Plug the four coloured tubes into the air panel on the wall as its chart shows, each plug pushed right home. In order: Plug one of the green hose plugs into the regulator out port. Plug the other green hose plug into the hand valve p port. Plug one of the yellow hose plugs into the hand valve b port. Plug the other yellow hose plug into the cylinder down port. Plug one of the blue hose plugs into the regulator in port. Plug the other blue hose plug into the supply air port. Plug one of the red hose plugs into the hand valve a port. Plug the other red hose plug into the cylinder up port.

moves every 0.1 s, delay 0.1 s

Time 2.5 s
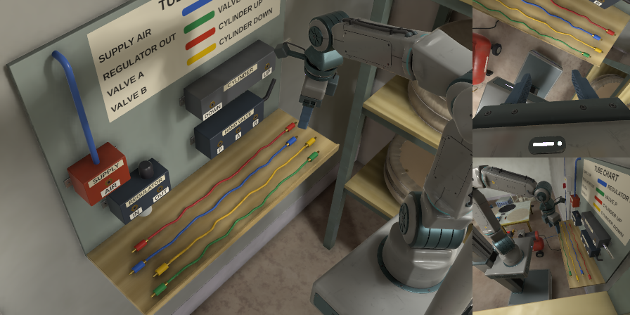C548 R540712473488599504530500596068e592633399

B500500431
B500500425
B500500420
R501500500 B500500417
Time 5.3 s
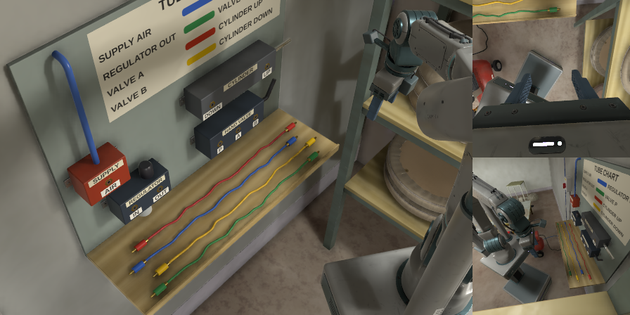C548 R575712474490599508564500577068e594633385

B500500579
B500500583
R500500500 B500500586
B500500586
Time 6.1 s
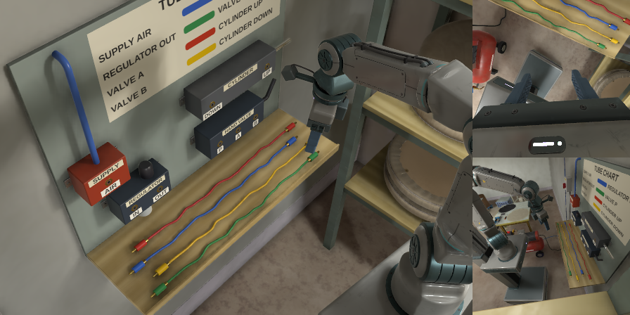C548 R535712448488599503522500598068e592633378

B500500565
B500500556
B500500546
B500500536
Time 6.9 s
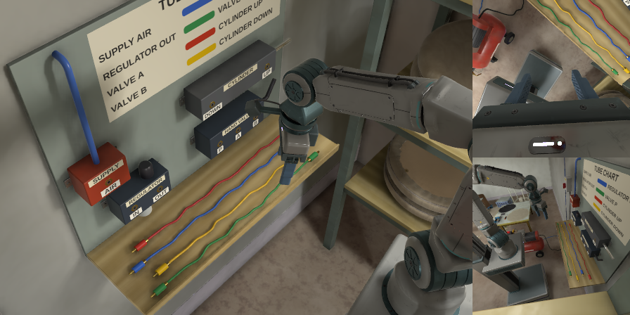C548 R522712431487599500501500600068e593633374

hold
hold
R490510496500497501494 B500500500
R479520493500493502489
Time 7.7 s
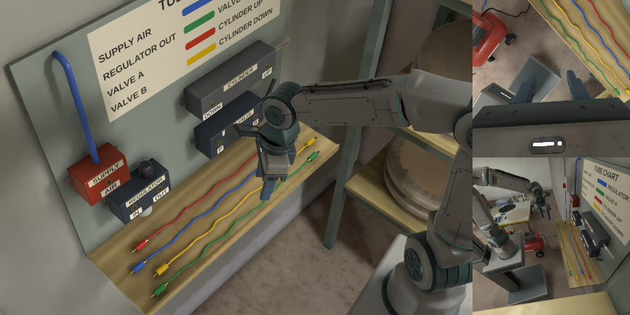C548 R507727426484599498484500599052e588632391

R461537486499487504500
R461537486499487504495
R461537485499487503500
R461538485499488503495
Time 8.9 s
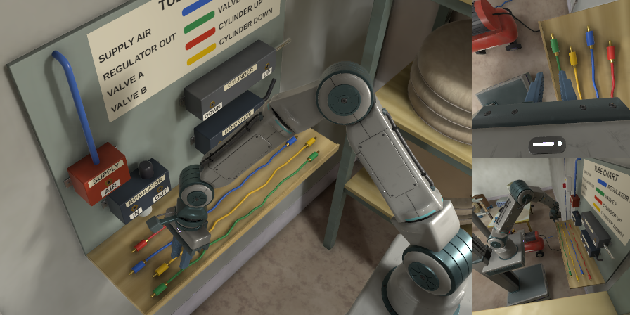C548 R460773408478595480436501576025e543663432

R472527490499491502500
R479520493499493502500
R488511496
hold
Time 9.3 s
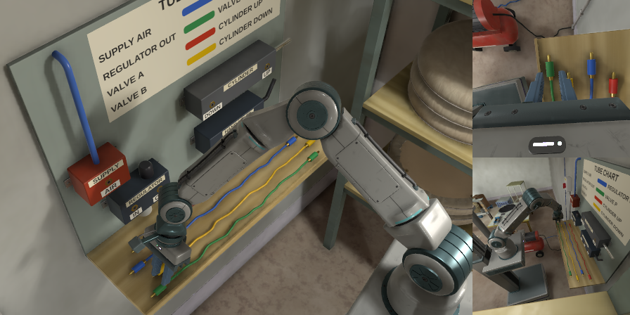C548 R451782405478595477428500569025e534674434

hold
R501499501500500500500
hold
R500501500
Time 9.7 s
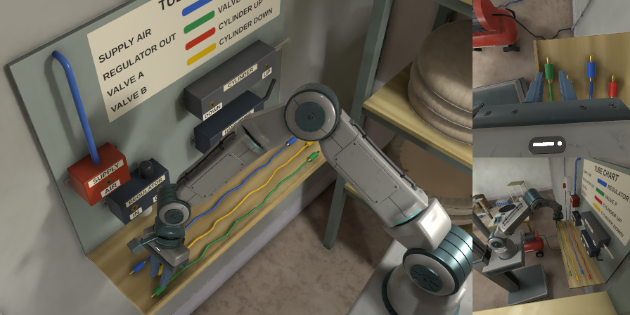C548 R451781405478595477428500569025e534674434

R499508497500499500500
R499515496500499500496
R499516497
R500512499
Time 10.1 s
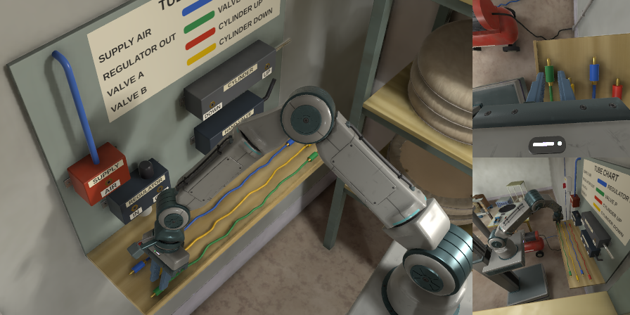C548 R450786404478595477427500569021e532677434

R500507500
R499505500
R499505500
R500506500
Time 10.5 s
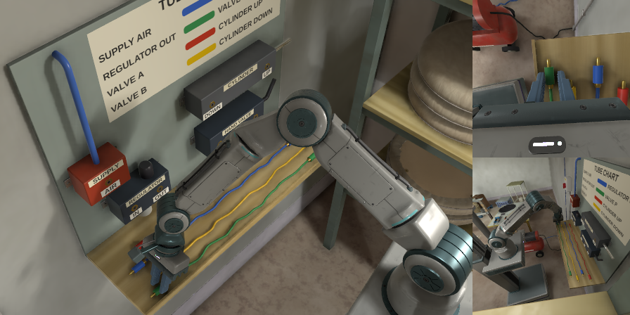C548 R450789404478595477427500569021e530678434

R500506501
R500505500
R500503500
hold
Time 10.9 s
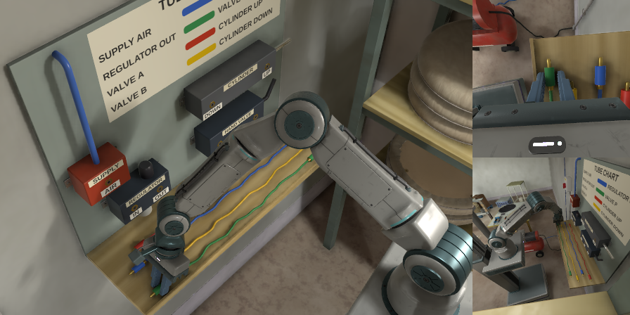C548 R450791404478595477427500569021e530679434

hold
R500501500499500500479
hold
hold
hold
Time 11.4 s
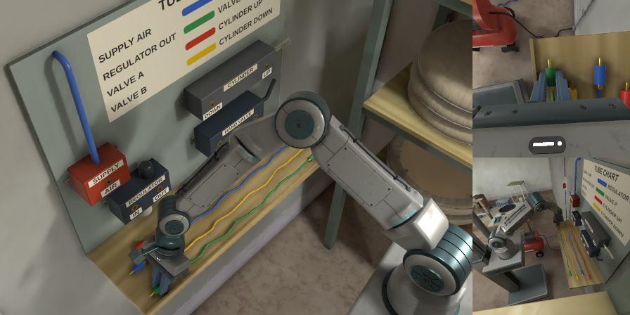C548 R450791404477594476428500569014e530680435

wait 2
R502492501500505500500
R503482502500511500500
R504474504500516500500
R505474507501518500500
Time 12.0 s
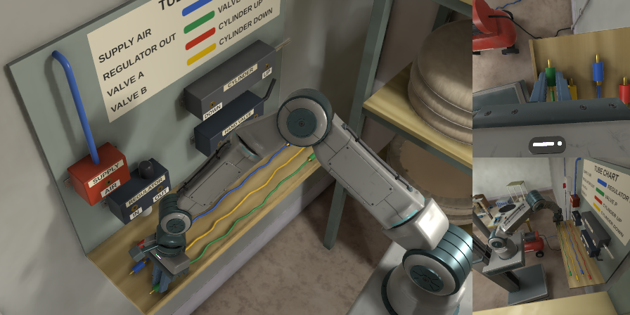C548 R451786404475594478435500576014e533673431

R507476510500519500500
R508478511500520500500
R509481513500520499500
R508483514500520499500
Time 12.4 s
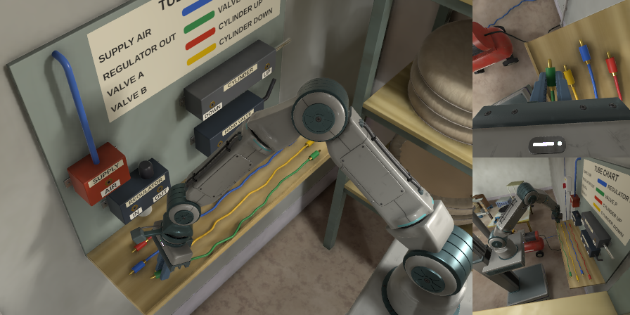C548 R454777408470594486458500591014e538662424

R508484515500520500500
R508485516501520500500
R508486518501520500500
R508487519500520500500
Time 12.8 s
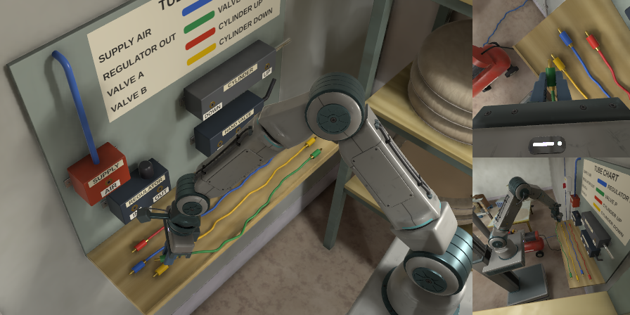C548 R457770415468595495485500599014e542655417

R508489521500520500500
R508490522500520500500
R506490522500520500500
R506491523500520499500
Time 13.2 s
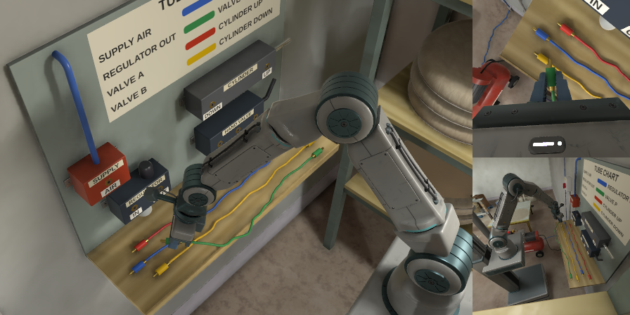C548 R460766423468594504514500599014e545651412

R505492524500520499500
R504493525500520500500
R503493526501520500500e499499496
R502493526501520500500e497501497
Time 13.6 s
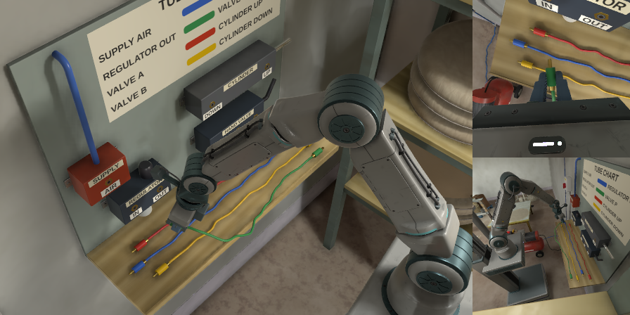C548 R462763433471595513541501591014e545650409

R498494526500520500500e494503497
R495496525500518500500e491506497
R491497522500515500500e489508498
R490499517500511500500
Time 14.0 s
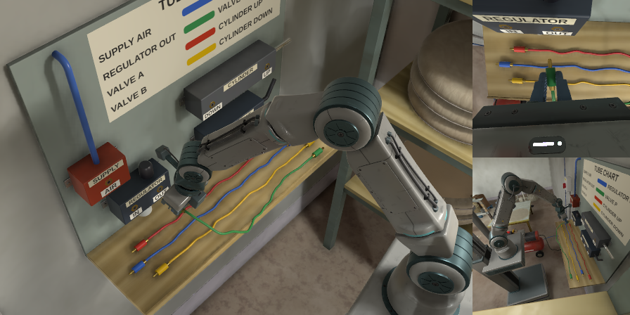C548 R461761443475595520564500577014e542653408

R493499509500506500500
hold
hold
hold
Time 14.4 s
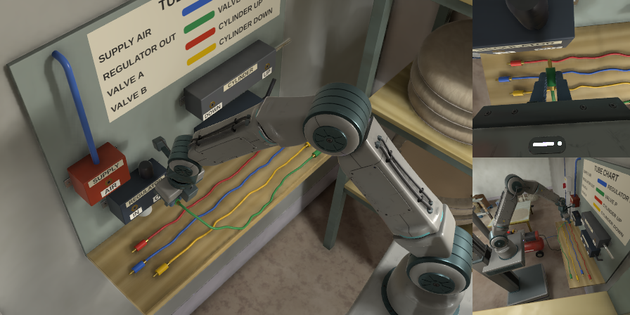C548 R459760447477595522570500572014e540654408

R496501502
R493501504
R492501506
R493500506
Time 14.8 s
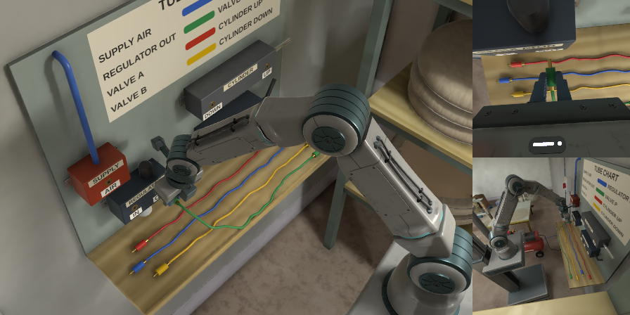C548 R457761448477595522569500572014e538655409

R493500506
R493500506
R494500507
R494499507501500501500
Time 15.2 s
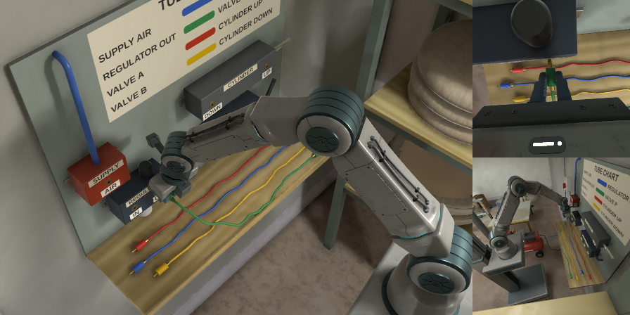C548 R454761450477595522569500572014e537657411

R492499509
R491499510502500502500
R491499510
R491499510502500503500
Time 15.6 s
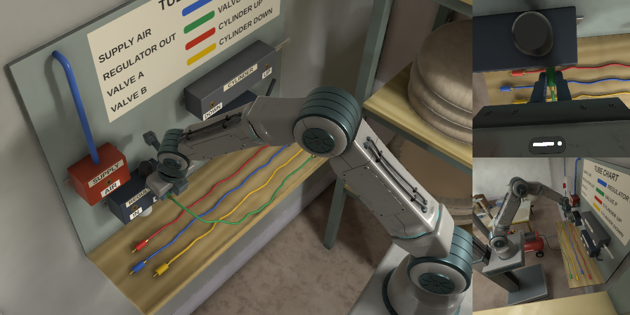C548 R453761452477595523569500572014e535659412

R493498509
hold
R493498510
hold
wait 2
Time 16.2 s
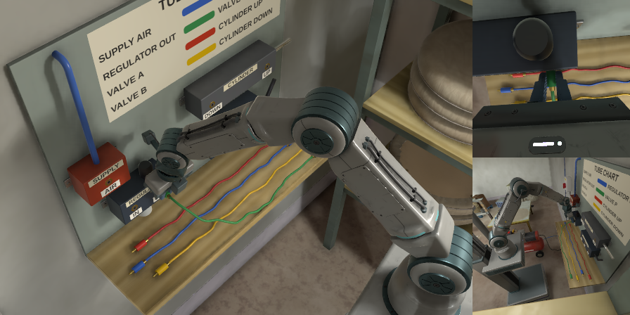C548 R452761453477595522569500572014e535659412

R496499506502501502500
R498499503501501501500
R500499500
R501499498500500500500
hold
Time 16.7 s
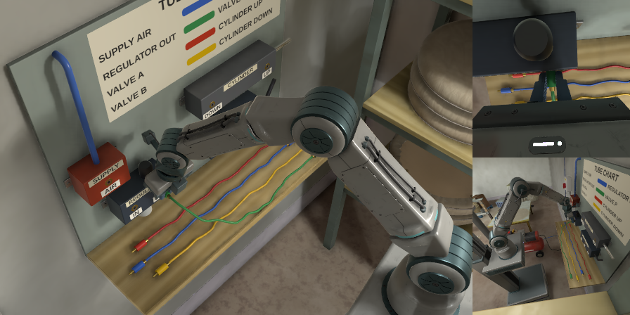C548 R452761453477595522570500572014e535659412

hold
R501499498500500500511
hold
hold
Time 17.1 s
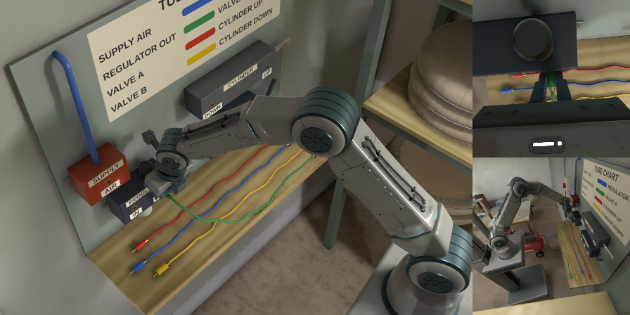C548 R452761452477595522569500572025e536659412

hold
R502499500500501500500
R509489497500504500500
R519479496500507500500
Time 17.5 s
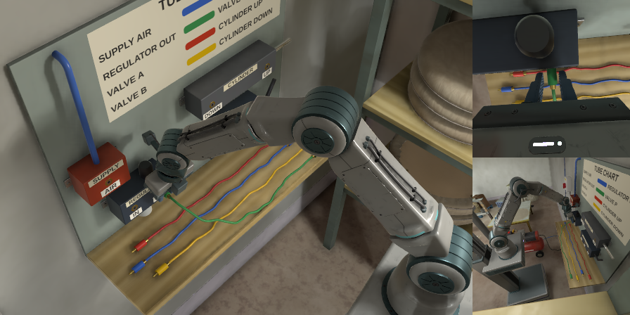C548 R453760452477595523570500571025e537657411

R532479503500513500500
R542488513500518500500
R546499521500520500500
R547505524500520500500
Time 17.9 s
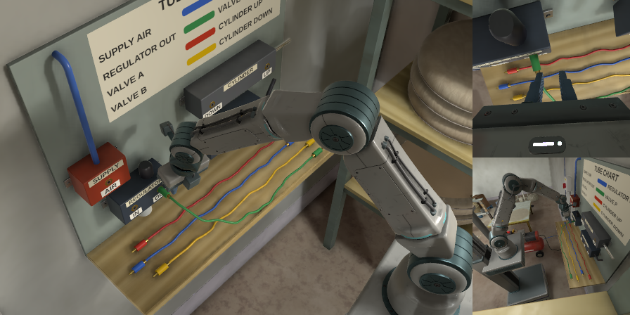C548 R466754454482595527583500556025e545650406

R547510527500521500500
R547512529500521500500
R546513530500520500500
R546514530500520499500
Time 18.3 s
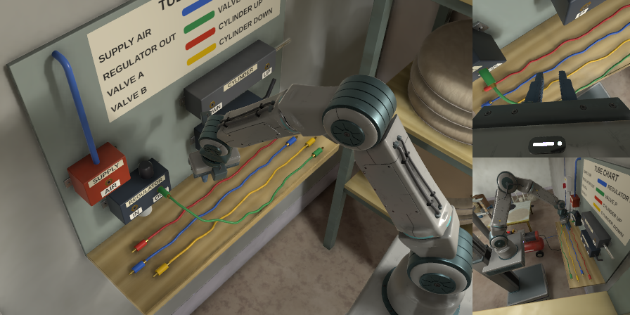C548 R486758465490595531595501530025e548648407

R546515530500521499500
R546516530500521500500
R547516531500520500500
R546516531500520500500
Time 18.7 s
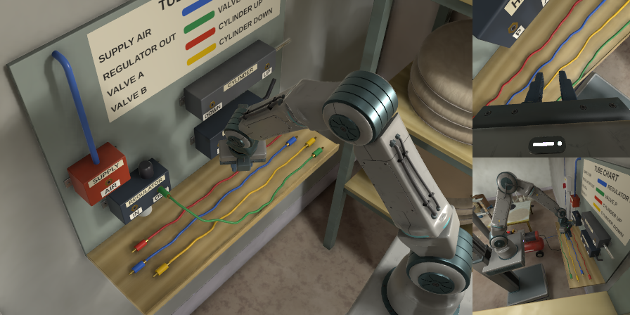C548 R504764477499595532600500501025e548649411

R546516531500520499500
R545516530501521500500
R546516530501521500500
R546516530500520500500
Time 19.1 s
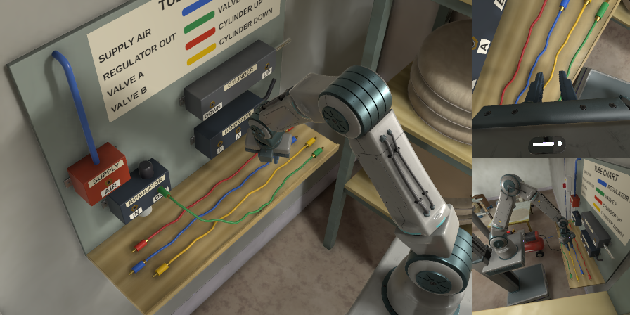C548 R523771490509595531596500472025e547653419

R546516531500520499500
R545516531500520500500
R544516529500520500500e503515530
R542515528501519500500e505515529
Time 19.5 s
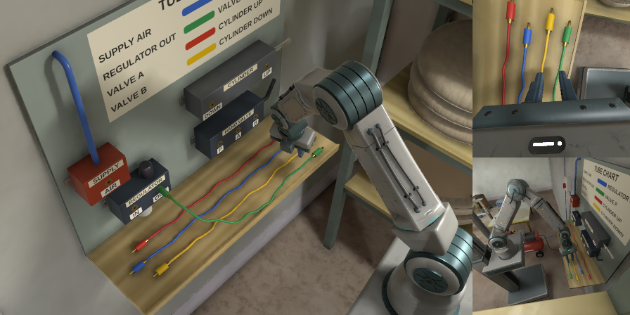C548 R542778502517595527584500446025e547658430

R535513523501516500500
R526510517500511500500
R515505509500506500500
R505501504
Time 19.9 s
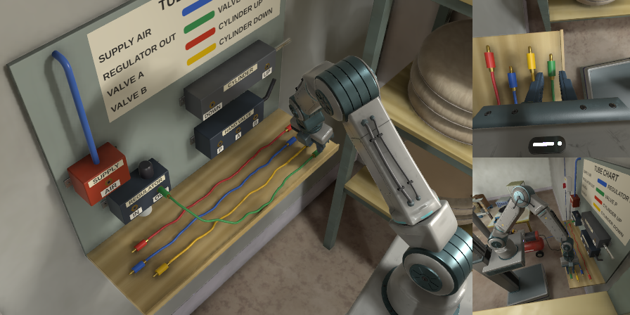C548 R555783511523595523572500430025e549663438

hold
hold
hold
hold
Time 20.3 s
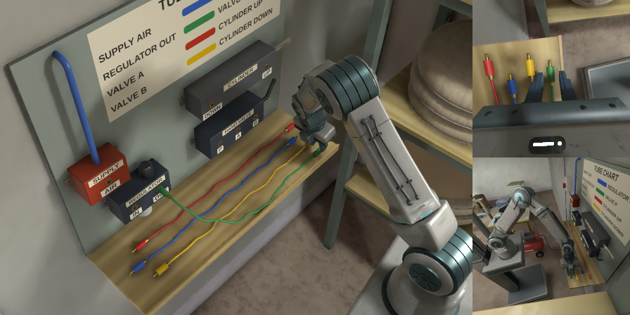C548 R556783512523595523571500430025e549663438

R498507501
R497513502500499499496
R497515502
R498511501
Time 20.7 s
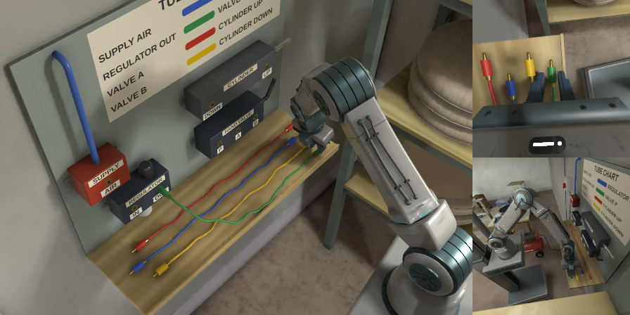C548 R555787512523594523572499430021e547666440

R500507500
R500505501
R500505500
R499506500
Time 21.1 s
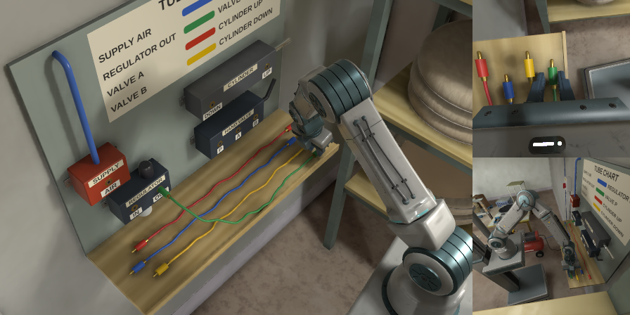C548 R555789512523594523572500430021e546668441

R500507500
R500506500
hold
R500501500500500500479
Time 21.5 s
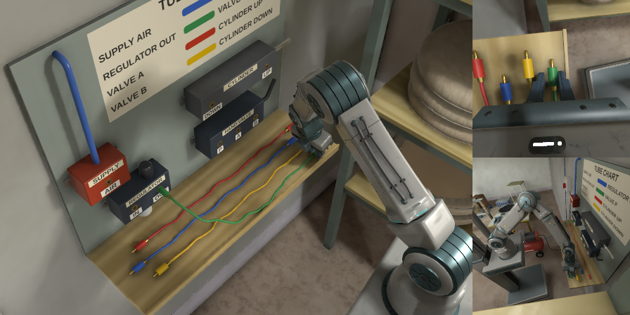C548 R555791512523594524572500430021e546669442

hold
hold
hold
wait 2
R498490498500495500500
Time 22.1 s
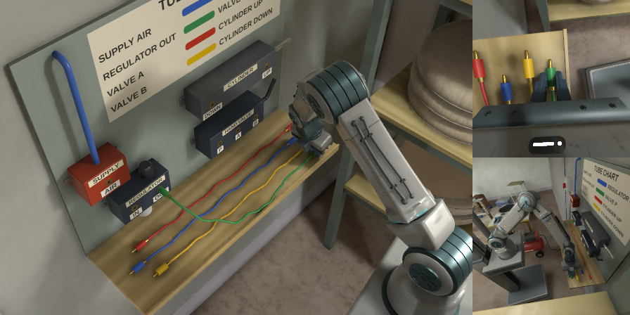C548 R555791512523594524572500430014e546669442

R495479496500489500500
R489472492500484500500
R484475487499482500500
R479479485499481500500
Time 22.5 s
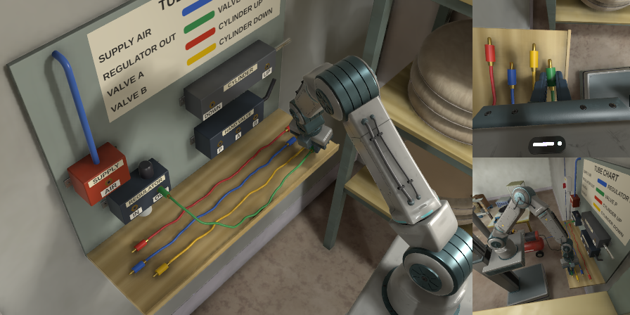C548 R551782509518594527584500446014e550661436

R477482483500480500500
R476484482500480500500
R474486482500480500500
R474487482500480500500
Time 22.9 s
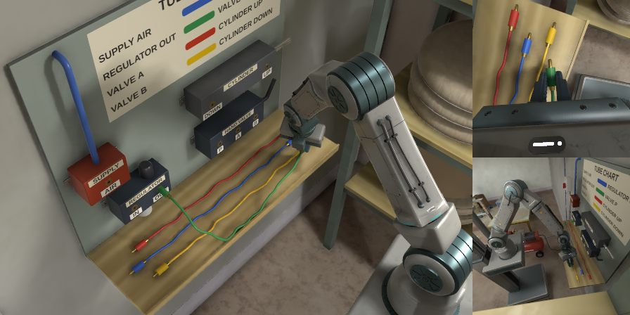C548 R541775502510594532596500472014e553654428

R474488482500480500500
R473488482500481500500
R472489482499481500500
R472489482499480500500
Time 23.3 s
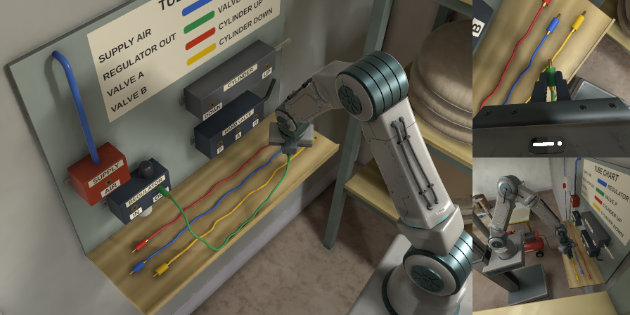C548 R530770495501594533600499499014e556649423

R473489483500480500500
R472490483500480501500
R471491483500480500500
R472491485500480500500
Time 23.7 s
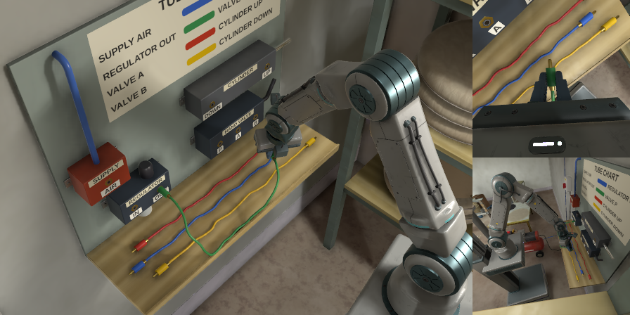C548 R518766488491594532596500527014e560647421

R471491486500480500500
R471492488499480501500
R470493490499480500500
R470493494500481500500
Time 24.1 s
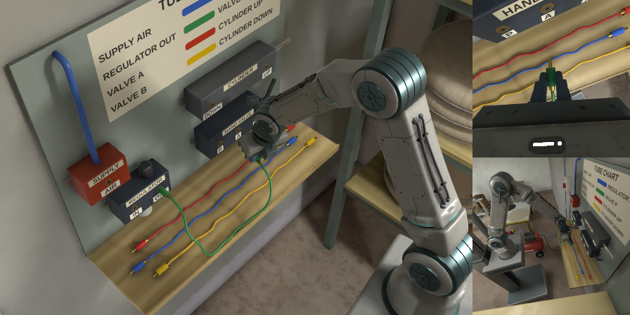C548 R506763483483594528584500554014e562646422

R469494498500482500500
R474496505500485501500
R480499510500489500500
R489500508
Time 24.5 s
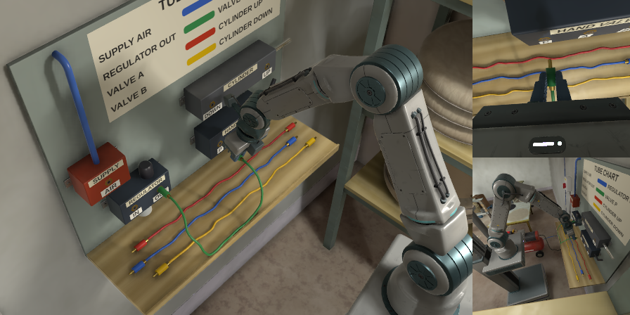C548 R495761484477594524571500570014e562649428

R495500503500498500500
hold
hold
R498500503
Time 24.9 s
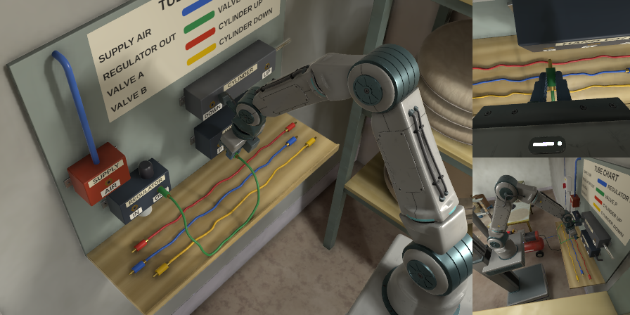C548 R494761485476594523570500572014e561650429

R495499505500500501500
R494499506
R494499506
R494500505
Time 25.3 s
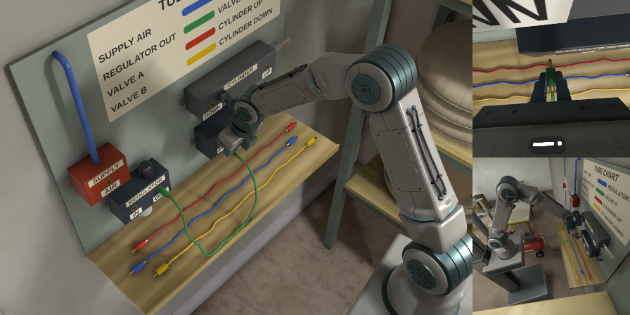C548 R492761487476594523570500572014e561651430

R494500506
R494500506
R493499507
R491499508501500501500
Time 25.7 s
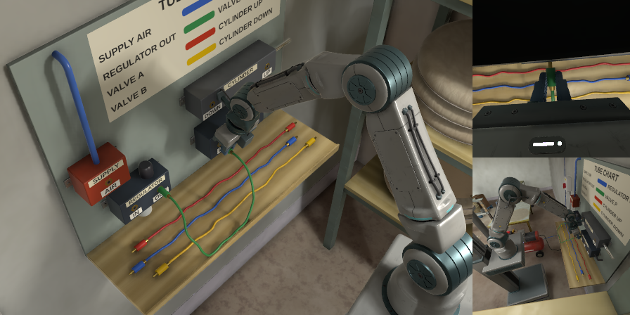C548 R490761489476594523570500572014e559653432

R491499509502499502500
R490499509
R490499510
R491499508502500503500
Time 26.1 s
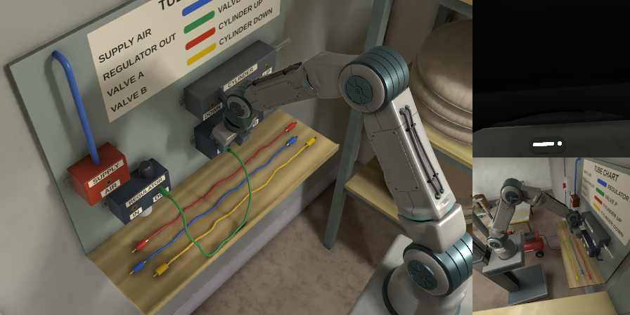C548 R489761490476594523569500572014e558654433

R491499509503500503500
hold
hold
R494499505502500502500
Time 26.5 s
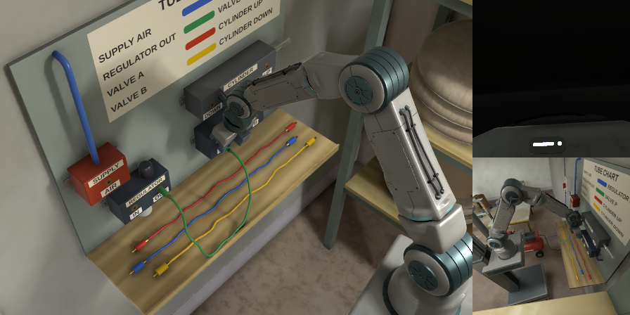C548 R489761490476594523569500572014e558654433

R498500502501500502500
R500500500501500501500
R502500498
R502500498500500500500
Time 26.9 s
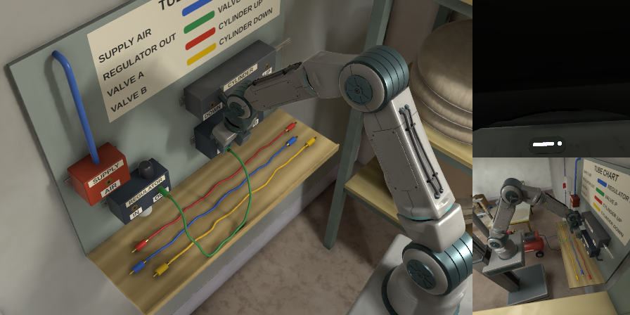C548 R489761490476594523569500572014e559653432

hold
hold
R500499500500500500500
hold
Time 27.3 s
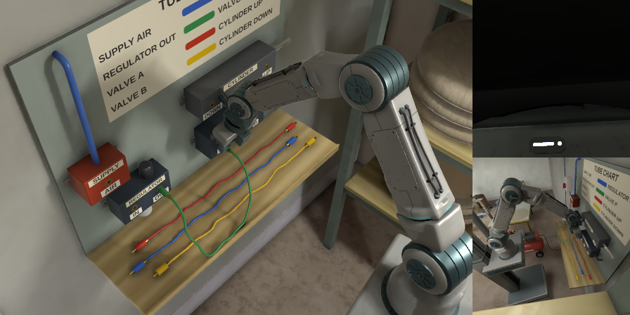C548 R489761490475594523569500572014e559653432

hold
hold
R500500500
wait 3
R500500500500500500511
